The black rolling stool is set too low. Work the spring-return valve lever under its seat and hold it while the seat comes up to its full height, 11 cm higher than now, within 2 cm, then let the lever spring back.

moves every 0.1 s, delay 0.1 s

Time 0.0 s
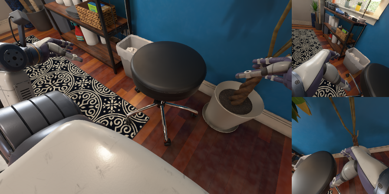C555 R580568324447561559579510560096t515488623i521606624m504606625r487607622l472604602e623580220 L429577359565562544558497418096t515512623i521394624m504394625r487393622l472396602e410618275

hold
R497507497
R492517494499499499500
R485531489497497499500
R480542485497496499500
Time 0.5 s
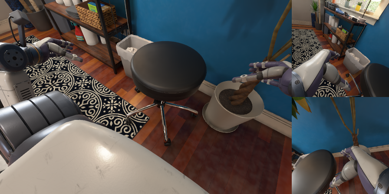C555 R579571323447562558579510560096t515488623i521606624m504606625r487607622l472604602e623581219 L429577359565562544558497418096t515512623i521394624m504394625r487393622l472396602e410618275

R477549483498496499500
R475550484498496499500
R474549486499495500500
R473550486500495501500
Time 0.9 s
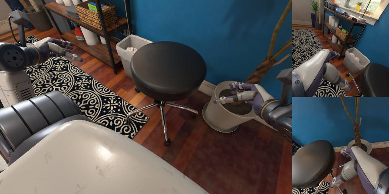C555 R568592316445565553575511565096t515488623i521606624m504606625r487607622l472604602e620590212 L429577359565562544558497418096t515512623i521394624m504394625r487393622l472396602e410618275

R473551487501495502500
R471550489502495503500
R472547493503496504500
R472543495503496505500
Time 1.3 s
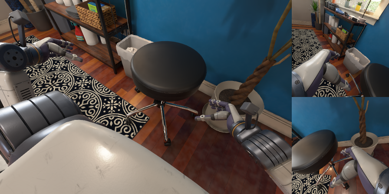C555 R558610312440562550571512570096t515488623i521606624m504606625r487607622l472604602e614601203 L429577359565562544558497418096t515512623i521394624m504394625r487393622l472396602e410618275

R472541497504495505500e462539479
R472540500505495506500e443549474
R470541502506496508500e439545476
R467542506507495511500e445533483
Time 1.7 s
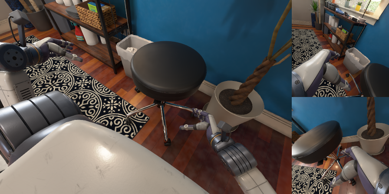C555 R545629311431553549564513576096t515488623i521606624m504606625r487607622l472604602e598616195 L429577359565562544558497418096t515512623i521394624m504394625r487393622l472396602e410618275

R464542510509495513500e451526491
R462539515510495515500e458520502
R463533518510495515500e470513513
R469525519509496513500e488506522
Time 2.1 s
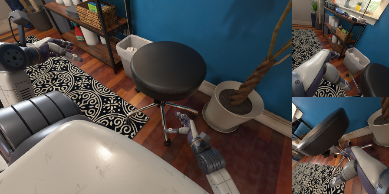C555 R529644316419533549555514582096t515488623i521606624m504606625r487607622l472604602e578627191 L429577359565562544558497418096t515512623i521394624m504394625r487393622l472396602e410618275

R476518517508497511500e503500527
R483512514506497509500e510497526
R489508510503498506500e509496521
R496504505501500503500
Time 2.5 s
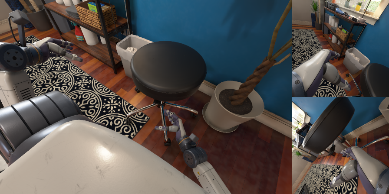C555 R520650321413517547549513586096t515488623i521606624m504606625r487607622l472604602e577628201 L429577359565562544558497418096t515512623i521394624m504394625r487393622l472396602e410618275

hold
hold
hold
R495499506
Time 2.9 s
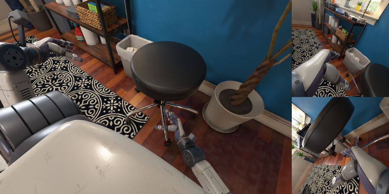C555 R519651323413514547549514586096t515488623i521606624m504606625r487607622l472604602e578628204 L429577359565562544558497418096t515512623i521394624m504394625r487393622l472396602e410618275

R491498512
R486498518
R485499520
R485499520
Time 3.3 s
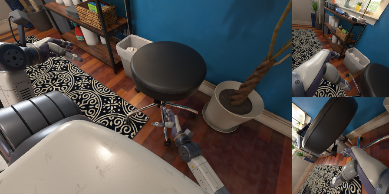C555 R515651328413514547549514586096t515488623i521606624m504606625r487607622l472604602e575629207 L429577359565562544558497418096t515512623i521394624m504394625r487393622l472396602e410618275

R487499517
R491498512
R494497508
R498494504500500500500
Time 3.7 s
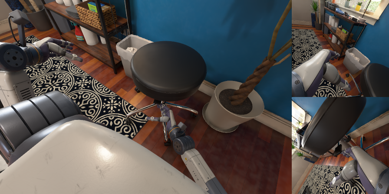C555 R511650334413514547549514586096t515488623i521606624m504606625r487607622l472604602e569629214 L429577359565562544558497418096t515512623i521394624m504394625r487393622l472396602e410618275

R499491502
R500489501
R499486501
R499484501i503500500
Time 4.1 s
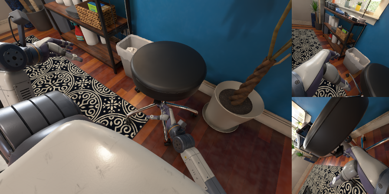C555 R510647335413514547549515586096t515488623i518606624m504606625r487607622l472604602e567630214 L429577359565562544558497418096t515512623i521394624m504394625r487393622l472396602e410618275

R499483501
R500482501
R500480501
R500480501i505502500
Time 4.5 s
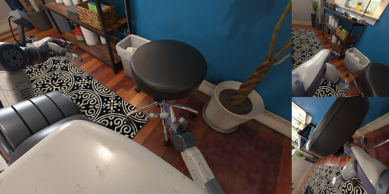C555 R510642335413514547549516586096t515488623i518605624m504606625r487607622l472604602e565631212 L429577359565562544558497418096t515512623i521394624m504394625r487393622l472396602e410618275

R500481501
R500482500i506501500
R500482500i506500500
R500483500i507500500
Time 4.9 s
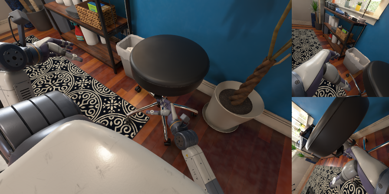C555 R510636335413513547549515586096t515488623i518607624m504606625r487607622l472604602e563631212 L429577359565562544558497418096t515512623i521394624m504394625r487393622l472396602e410618275

R501482500i507500500
R501483500i507500500
R500483500
R500483500
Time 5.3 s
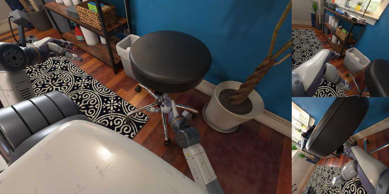C555 R510630335413514547549515586096t515488623i521606624m504606625r487607622l472604602e561631212 L429577359565562544558497418096t515512623i521394624m504394625r487393622l472396602e410618275

R500482500i505499500
R500483499i504497501
R500483499i504497501
R500483500i504496502
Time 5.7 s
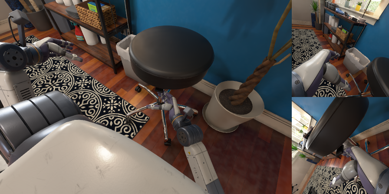C555 R510623335413514547549515586096t515488623i522605624m504606625r487607622l472604602e560632212 L429577359565562544558497418096t515512623i521394624m504394625r487393622l472396602e410618275

R500483500i504494502
R500485499i503493502
R499488499i503493502
Ri503493502
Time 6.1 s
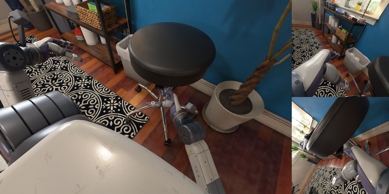C555 R510617335413514547549515586096t515488623i521602625m504606625r487607622l472604602e559632214 L429577359565562544558497418096t515512623i521394624m504394625r487393622l472396602e410618275

Ri503493502
hold
Ri504494502
Ri504494501
R500499499
R500503499
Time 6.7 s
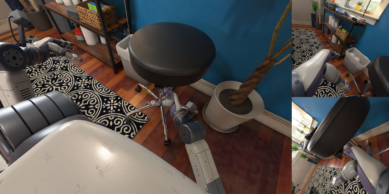C555 R510616335413514547549516586096t515488623i520598626m504606625r487607622l472604602e558632214 L429577359565562544558497418096t515512623i521394624m504394625r487393622l472396602e410618275

R500509499i504494502
R500514499i504494502
R501518495501500497500
R503521490499500495500i503497501
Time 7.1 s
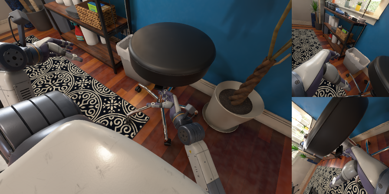C555 R510621335413513547549515586096t515488623i522595627m504606625r487607622l472604602e559632213 L429577359565562544558497418096t515512623i521394624m504394625r487393622l472396602e410618275

R508523481497500492500i502499500
R514524470494500488500i499507498
R518520462492500485500i497511497
R519515460491500484500i497510497e508499466
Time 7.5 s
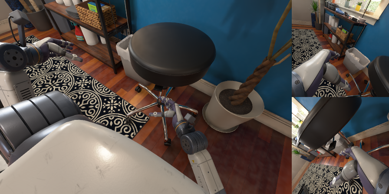C555 R514629326415527546550513585096t515488623i523597626m504606625r487607622l472604602e562632206 L429577359565562544558497418096t515512623i521394624m504394625r487393622l472396602e410618275

R518511462491500484500i498506498e508498470
R516508467493500486500e509497475
R513506474494500489500e509497481
R509504481496499492500e502498486
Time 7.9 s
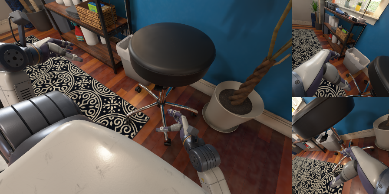C555 R522634311423548542554512584096t515488623i521605624m504606625r487607622l472604602e566631194 L429578359565562544558497418096t515512623i521394624m504394625r487393622l472396602e410619275

R505502487497499495500e496500490
hold
hold
hold
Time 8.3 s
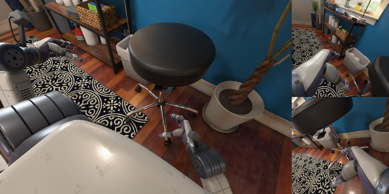C555 R524635307426554540554511584096t515488623i521605624m504606625r487607622l472604602e565631189 L429577359565562544558497418096t515512623i521394624m504394625r487393622l472396602e410619275

hold
hold
hold
hold
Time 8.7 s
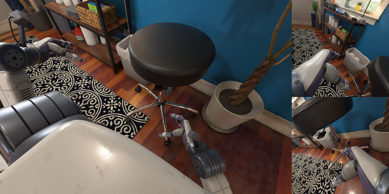C555 R524635307426554540554512584096t515488623i521605624m504606625r487607622l472604602e565631189 L429577359565562544558497418096t515512623i521394624m504394625r487393622l472396602e410618275

hold
hold
hold
hold
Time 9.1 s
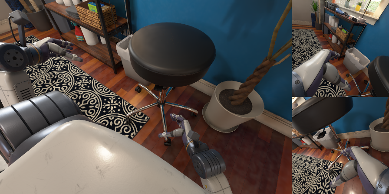C555 R523635307426554540554512584096t515488623i521605624m504606625r487607622l472604602e565631189 L429577359565562544558497418096t515512623i521394624m504394625r487393622l472396602e410618275

done
